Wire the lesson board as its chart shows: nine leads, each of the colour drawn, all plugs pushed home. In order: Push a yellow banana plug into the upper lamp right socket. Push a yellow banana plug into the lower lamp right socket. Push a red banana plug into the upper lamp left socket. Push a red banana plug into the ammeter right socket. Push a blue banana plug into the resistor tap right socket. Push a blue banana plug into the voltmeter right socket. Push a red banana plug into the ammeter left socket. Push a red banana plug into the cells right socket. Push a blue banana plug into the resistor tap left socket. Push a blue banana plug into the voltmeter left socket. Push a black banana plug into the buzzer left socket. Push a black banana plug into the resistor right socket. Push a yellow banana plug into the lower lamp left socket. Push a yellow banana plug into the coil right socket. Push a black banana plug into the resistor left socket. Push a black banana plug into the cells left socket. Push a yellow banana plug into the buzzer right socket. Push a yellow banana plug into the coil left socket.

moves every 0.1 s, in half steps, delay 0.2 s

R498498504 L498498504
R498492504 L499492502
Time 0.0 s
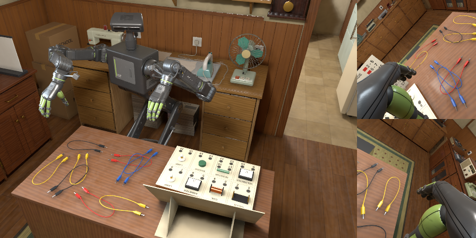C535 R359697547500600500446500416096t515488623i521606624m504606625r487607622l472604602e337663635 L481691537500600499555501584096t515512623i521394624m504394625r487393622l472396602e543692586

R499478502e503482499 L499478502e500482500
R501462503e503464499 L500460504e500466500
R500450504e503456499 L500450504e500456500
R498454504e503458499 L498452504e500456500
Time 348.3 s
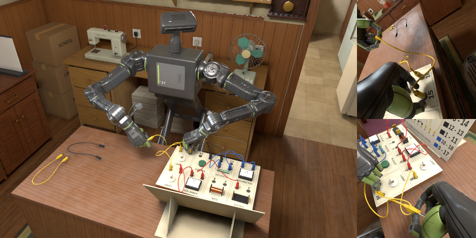C535 R472729527543575551541534416001t518534606i519556608m506545563r490543556l478541551e396696584 L523744532500600500600500493015t515474624i515432625m506456574r490459566l479461559e615689557

Lt500495500i500505500
hold
Lt500495500i501505500
Lt500496500i501505500
Lt500496500i501505500
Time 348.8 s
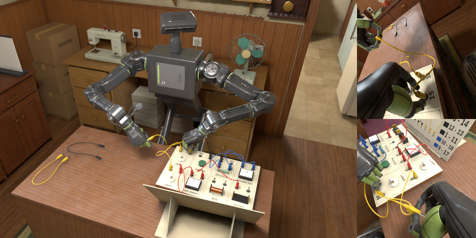C535 R472729527543575551541534416001t518534606i519556608m506545563r490543556l478541551e396697584 L523744532500600500600500493008t515469624i515436626m506456574r490459566l479461559e615690557

Lt500496500i500505500
Lt500495500i500505500
Lt500496499i500505499
Lt501488496i502513495m500500497r500500498l500500498
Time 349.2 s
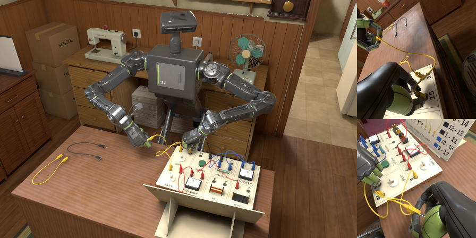C535 R472729527543575551541534416001t518534606i519556608m506545563r490543556l478541551e396697584 L523744532500600500600500493002t515466625i516441626m506456575r490459566l479461559e615689557

Lt502480492i504520491r500500497
Lt502477491i504521490m500500497r500500497l501500497
Lt502477491i503522490m500500497r500500497
Lm500500497r500500497l501500498
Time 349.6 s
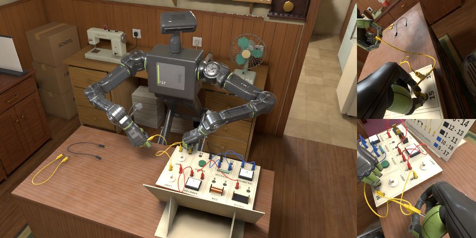C535 R472729527543575551541534416001t518534606i519556608m506545563r490543556l478541551e396697584 L523744532500600500600500493000t515464624i517443626m506456572r490459564l479461558e615690557

Lt504478491i501522490m500500497r500500497l500500498
Lt507478491i499522490m500500497r500500497l500500498
hold
Lt510478491m500500497r500499497l500499498
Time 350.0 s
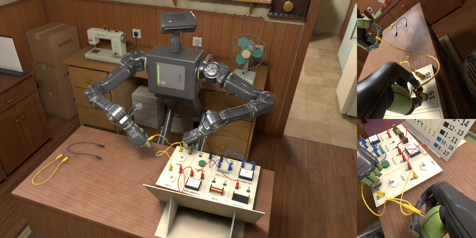C535 R472729527543575551541534416001t518534606i519556608m506545563r490543556l478541551e396697584 L523744532500600500600500493000t511463624i519443625m506456568r490460560l479460555e615689557

hold
Lm500500497l500499498
hold
L499500502t505477490i503524489m500499498r500499499l500499499
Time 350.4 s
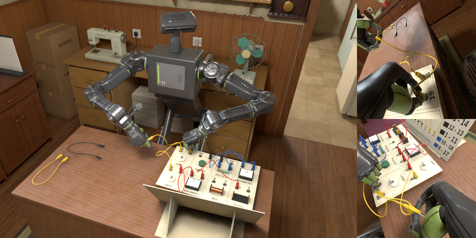C535 R472729527543575551541534416001t518534606i519556608m506545563r490543556l478541551e396697584 L523744532500600500600500493000t515463624i517443626m506456565r490459557l479459552e615689557

L501506503
L501510503
L503514503r500499499
L503518503
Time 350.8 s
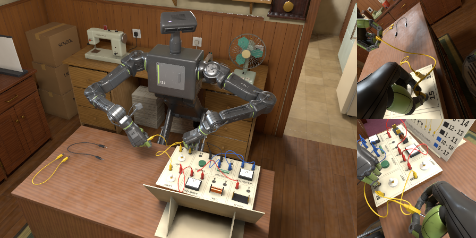C535 R472729528543575551541534416001t518534606i519556608m506545563r490543556l478541551e396696584 L523744532500600500600500493000t516463624i517443626m506455563r490458556l478458551e615690558

L503520503e497498497
R499498502 L503522503
L503522503
L505520504
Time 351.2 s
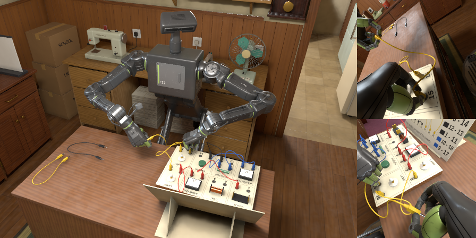C535 R472729528543575551541534416001t518534606i519556608m506545563r490543556l478541551e396697584 L523746532499600500600501493000t516463624i517443626m506455562r490457556l478458551e615689557

Lt502477490
hold
hold
L503510503
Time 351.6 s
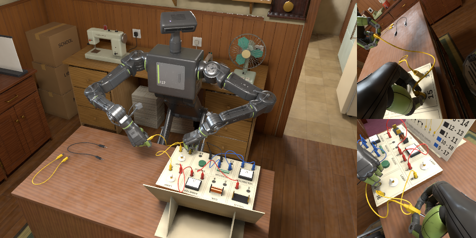C535 R472728528543575551541534416001t518534606i519556608m506545563r490543556l478541551e396697584 L523746532499600499600501493000t515463623i517443625m506455562r490457556l478458551e615689557

L501502503t502482494i503518493
L501498503t501494498i501507498
L500498504501500498500t500501500i499499500
L500498504t499503500i497497500
Lt500505500i499496500
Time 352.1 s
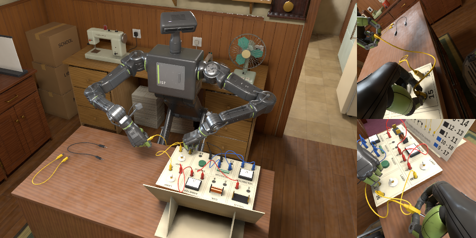C535 R472729527543574551541534416001t518534606i519556608m506545563r490543556l478541551e396697584 L523746532500600500600500493001t516464624i518442626m506455562r490457556l478458551e615689557

Lt500506500i499494499m500501505r500500503l501502502
L499492502i499495499m500501504r500501504l501503503
L499468502m500501507r500502507l500502505
L497438503i499499500m500500504
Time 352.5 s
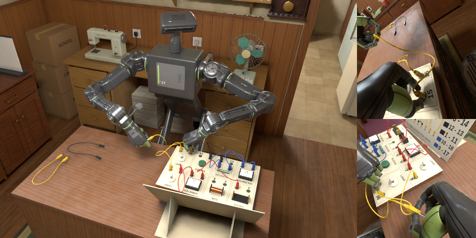C535 R472728528543575551541534416001t518534606i519556608m506545563r490543556l478541551e396697584 L523746532500600500600500493009t515470624i516436625m506456565r490458557l479460552e615689557

L492414503497508497500m500499504r499500503l500500503
L488406503496520494500m500499503r500500502
L477430503491538490500r500500502l501500502
L469464502487554484500m500500502
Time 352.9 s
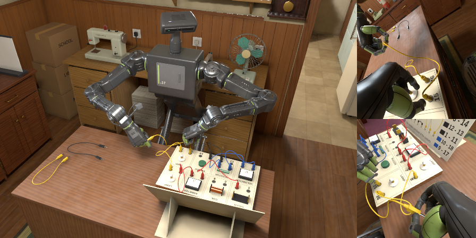C535 R472728528543575551541534416001t518534606i519556608m506545563r490543556l478541551e396696584 L522731532502600499599498489012t515472624i515434625m506456571r490459563l478461557e613686554

L464480502484562482500r500500502l500500502
L465482505483564484500m500500502
L466482507480564485500e427494447
L469482506480564487500e430490454
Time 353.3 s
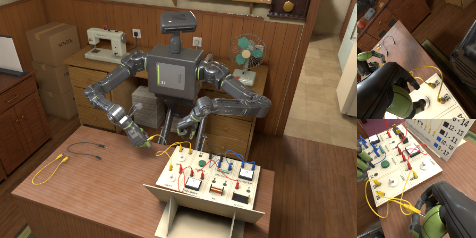C535 R472729527543575551541534416001t518534606i519556608m506545563r490543556l478541551e396697584 L516723532510598486586484451012t515472624i515434625m507456573r490459566l479461559e598688541

L470482504478564490500e440486463
L470482504476562494500m500501500e446486470
L472482505476562496500
L472482505477564499500
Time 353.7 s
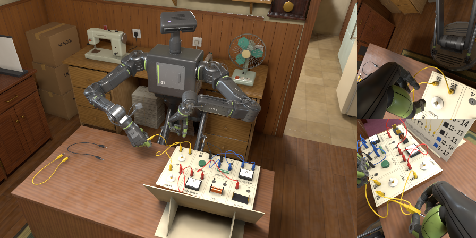C535 R472729528543575551541534416001t518534606i519556608m506545563r490543556l478541551e396697584 L509720531506594465551467421012t515472624i515434625m507456574r490459566l478461560e585685532

L472482503477564503500
L475484502477562507500
L475484502476562509500
L476482500478564510500
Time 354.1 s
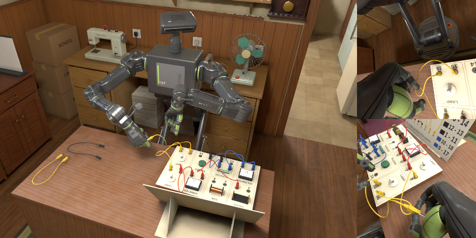C535 R472728528543575551541534416001t518534606i519556608m506545563r490543556l478541551e396697584 L502716531485586450510451413011t515472624i515434625m507457574r490459566l478461560e578683529

L475482498481564514500
L475484498482562516500
L477484499483562519500
L476486496485562520500
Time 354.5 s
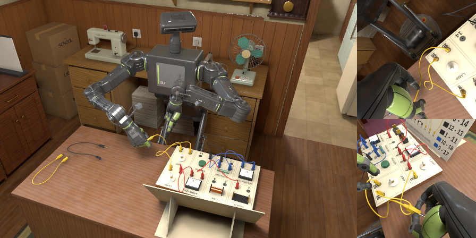C535 R472728528543575551541534416001t518534606i519556608m506545563r490543556l478541551e396697584 L495712531454575452475437426011t515472624i515434625m507457574r490459566l478461560e577683529

L476490496487558520500
L477500497490548518500
L481520503493530510500
L485534509497514503500e503516503
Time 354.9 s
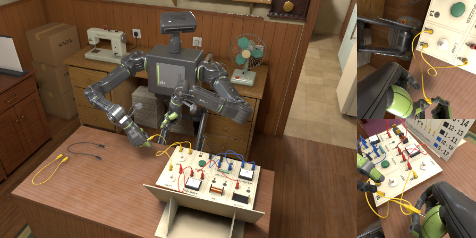C535 R472728528543575551541534416001t518534606i519556608m506545563r490543556l478541551e396697584 L489709530426562472457425450011t515472624i515434625m507457574r490459566l478461560e580687530

L492526509
hold
hold
hold
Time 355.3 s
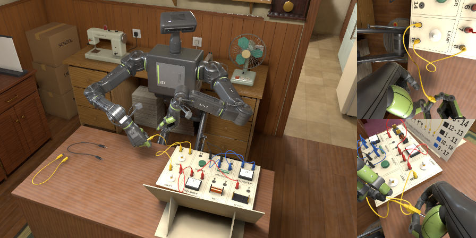C535 R472728528543575551541534416001t518534606i519556608m506545563r490543556l478541551e396696584 L486715531422559479454423456011t515472624i515434625m507457574r490459566l478461560e580689531

L483508499498498504500
L464518497
L457526492499498502500
L460528487
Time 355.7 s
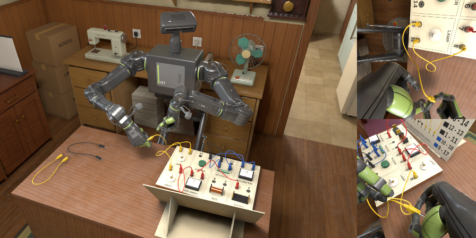C535 R472728528543575551541534416001t518534606i519556608m506545563r490543556l478541551e396696584 L484716531421558478455422456011t515472624i515434625m507457574r490459566l478461560e577690530

L470524489
L482516492
L493508495
hold
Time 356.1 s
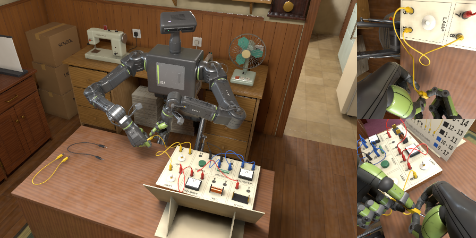C535 R472729528543575551541534416001t518534606i519556608m506545563r490543556l478541551e396696584 L476722528421558477456422455011t515472624i515434625m507457574r490459566l478461560e571693529

hold
Lt500497500i500504500
L499496502
Li500504500
